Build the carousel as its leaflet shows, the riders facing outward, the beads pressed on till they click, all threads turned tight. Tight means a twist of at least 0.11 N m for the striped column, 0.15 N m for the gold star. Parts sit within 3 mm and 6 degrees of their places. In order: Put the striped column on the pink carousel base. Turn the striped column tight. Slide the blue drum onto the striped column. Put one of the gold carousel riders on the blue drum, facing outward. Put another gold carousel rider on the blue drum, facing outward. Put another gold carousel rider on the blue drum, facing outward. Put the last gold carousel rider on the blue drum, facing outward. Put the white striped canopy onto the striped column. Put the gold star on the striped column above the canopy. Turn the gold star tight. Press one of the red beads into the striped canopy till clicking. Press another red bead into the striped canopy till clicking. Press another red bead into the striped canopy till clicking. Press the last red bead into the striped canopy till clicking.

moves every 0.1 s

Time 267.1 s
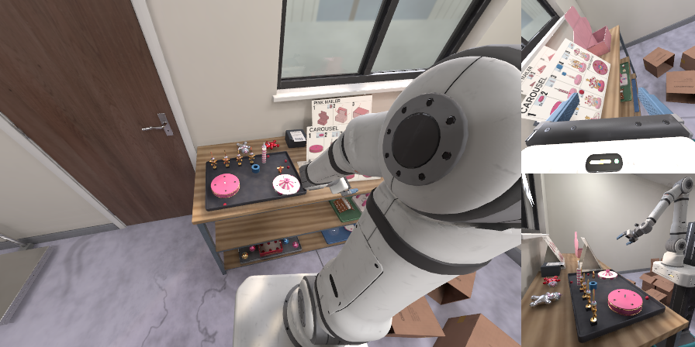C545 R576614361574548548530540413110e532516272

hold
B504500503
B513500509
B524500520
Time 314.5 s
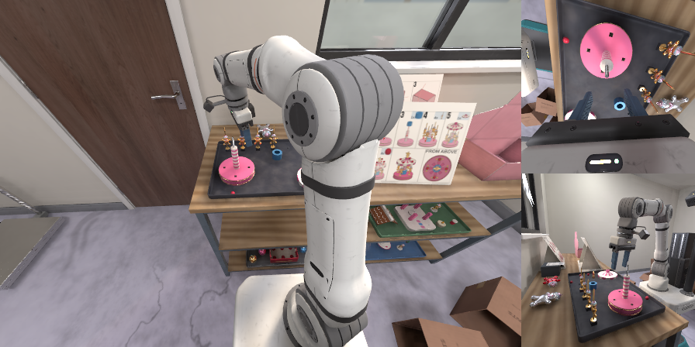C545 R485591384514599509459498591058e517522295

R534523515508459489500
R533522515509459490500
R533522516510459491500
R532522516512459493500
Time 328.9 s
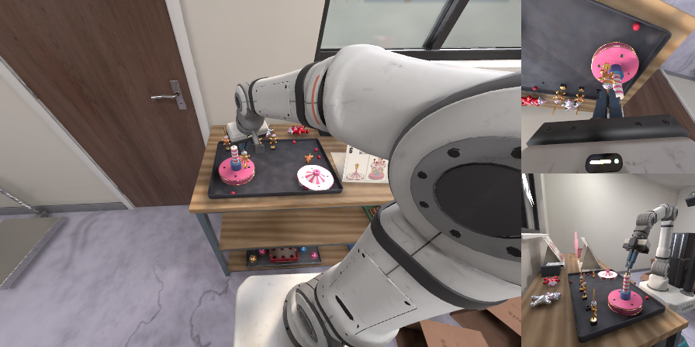C545 R479590371481588543409501459004e531516266

R467513482499500500500
R480515491
R492511497
hold
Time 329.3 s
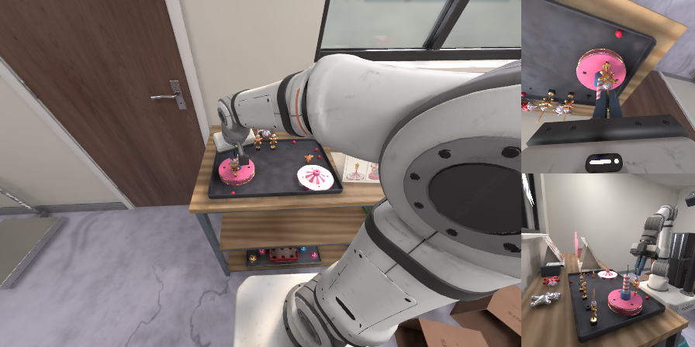C545 R472595368481588543409500459004e530516267

hold
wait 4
R500501500
R500503500
R500504500
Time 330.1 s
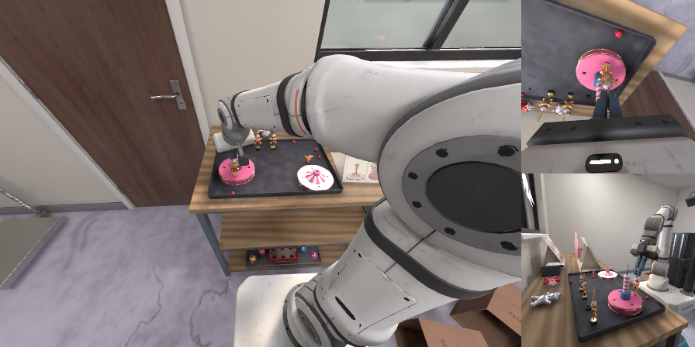C545 R472596368481588543409500459004e530516267

R500504500
R500504499
hold
R500501500
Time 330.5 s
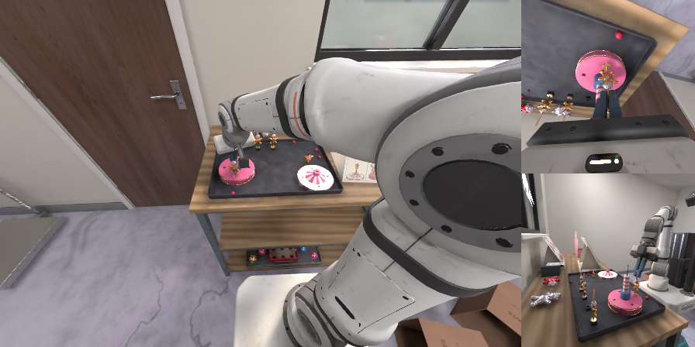C545 R472597367481588543409500459004e530516267

hold
hold
R500503500
R500507500
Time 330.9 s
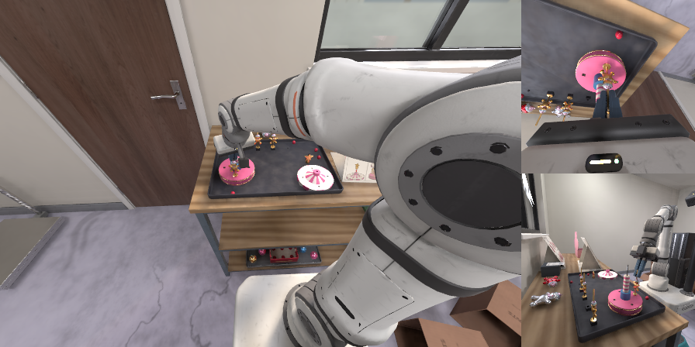C545 R472598368481588543409500459004e529516268

hold
hold
hold
R500501500500500500522
hold
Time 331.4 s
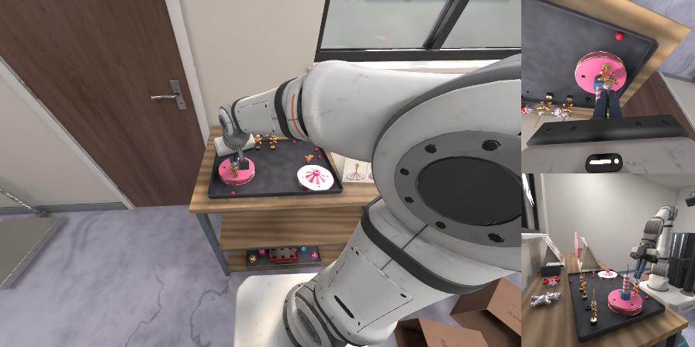C545 R472599368481588543409500459004e529516268

hold
hold
hold
hold
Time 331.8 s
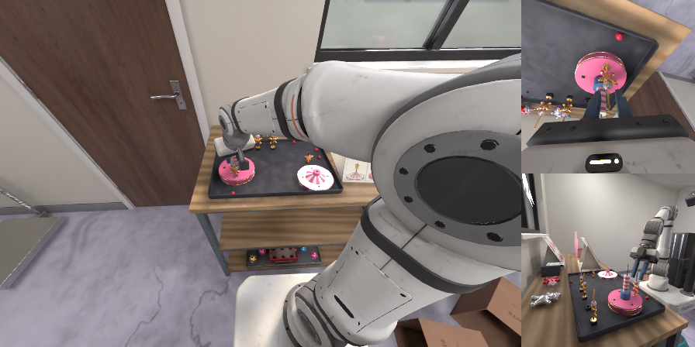C545 R472599368481588543409500459026e529516268

hold
hold
R502489495
R504477492500499500500
R503462497500494500500
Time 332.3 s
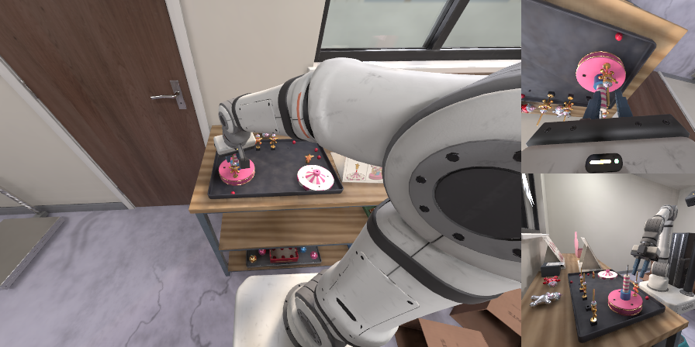C545 R472595366481588543409500458026e531516265

R500456509500488500500
R494459529500480500500
R490468544501474500500
R487488556501472500500
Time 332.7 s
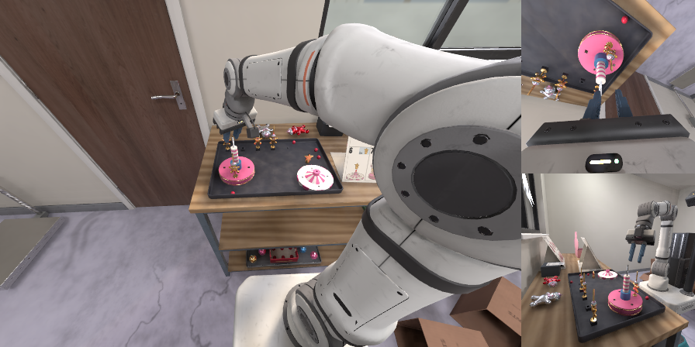C545 R471580373473588538419501441026e528516271

R486506559500473501500
R487520559500474501500
R487525558501476501500
R489525553501477501500
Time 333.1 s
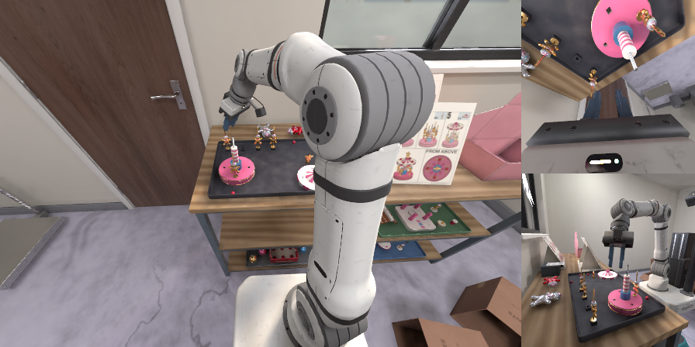C545 R466584398460588524450501414026e520522297

R490522548501479501500
R492517538501484501500
R494512526501489500500
R497505513
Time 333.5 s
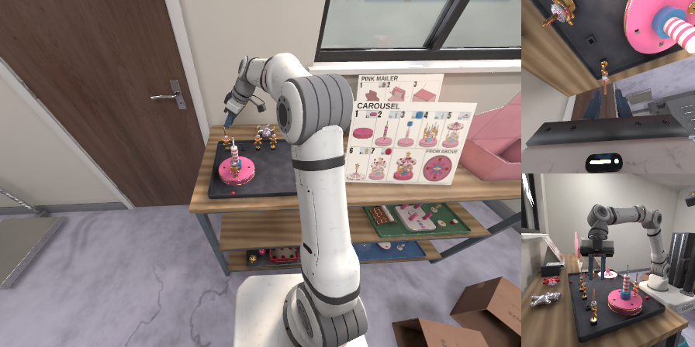C545 R463592414455588514472501404026e516532317

hold
hold
hold
hold
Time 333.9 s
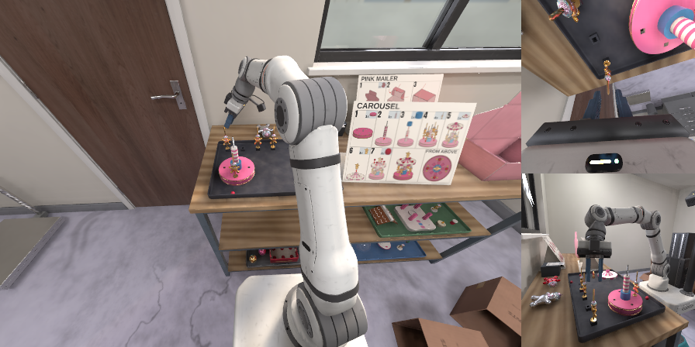C545 R462592416455588514473502404026e516533318

R496508501500499500500
R492516502
R490521503
R490520503499500501500
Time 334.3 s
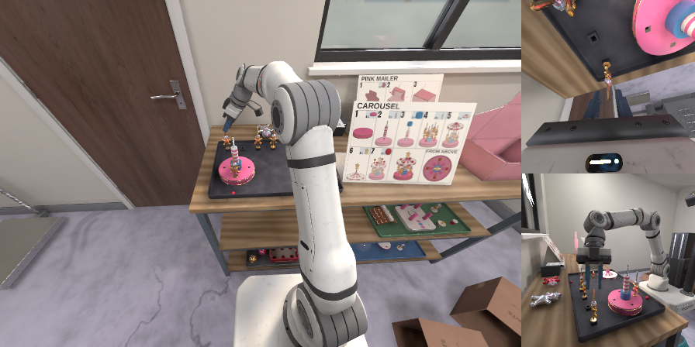C545 R460598417454588514474501404026e514535320

R491517502
R492515502
R495509501
hold
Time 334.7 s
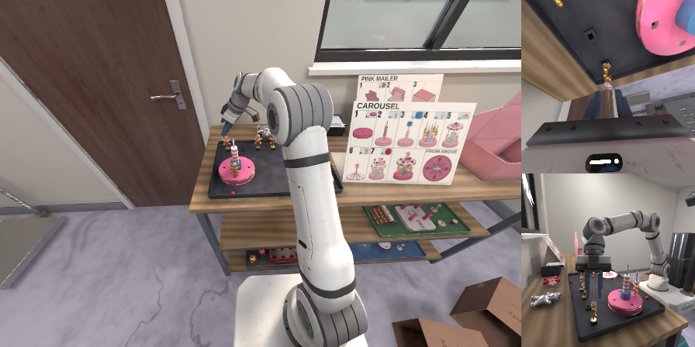C545 R457604417454588513474501404026e513537322

hold
hold
hold
R500499500500500500474
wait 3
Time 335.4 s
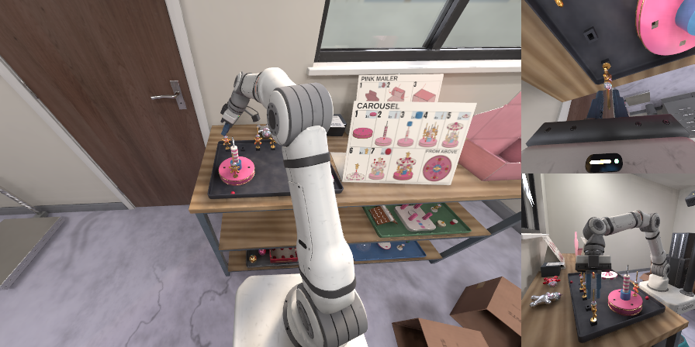C545 R457603417454588513474501404012e513537322

hold
hold
hold
hold
R500493499
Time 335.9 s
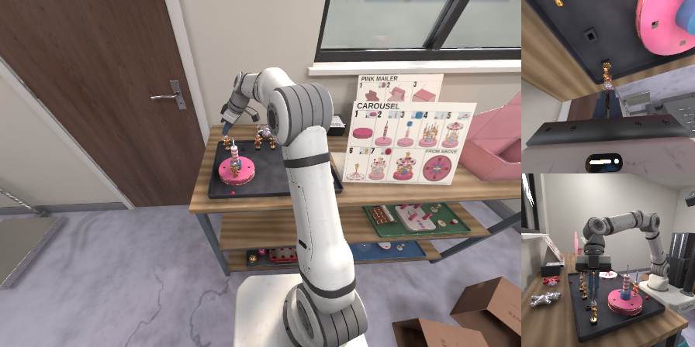C545 R457603417454588513474501404004e513537322

R500486499
R500479499500501500500
R500476497500504500500
R500475488500515500500
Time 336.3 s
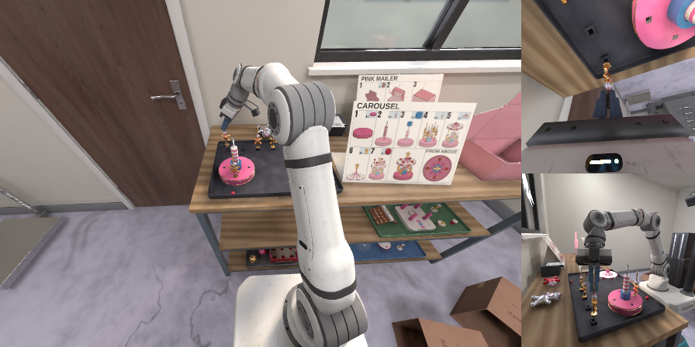C545 R457596417454588514472500404004e513535321

R501477478501528500500
R502482469501539500500
R502490466500544499500
R503496466500544500500
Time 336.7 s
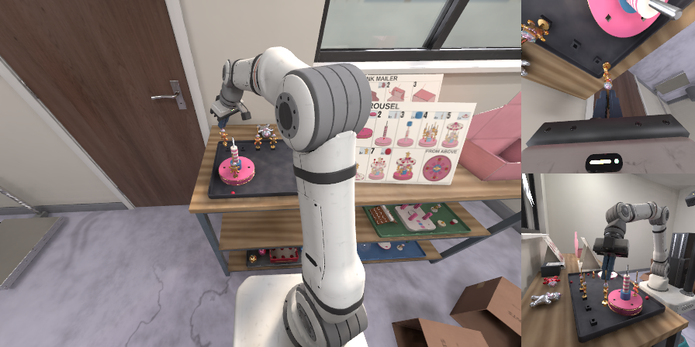C545 R457589406465587534430501428004e515525302

R503498466500542500500
R504500466500541500500
R504503466499541500500
R504506466499541500500
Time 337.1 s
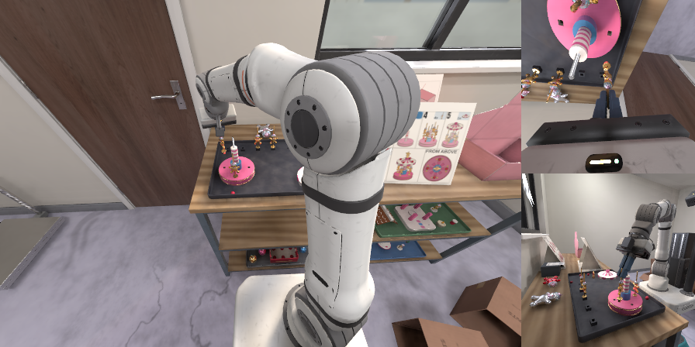C545 R458589392489587548403500477004e515520288

R505507466500541500500
R504509471500536500500
R503513480500524500500
R502513490499513500500
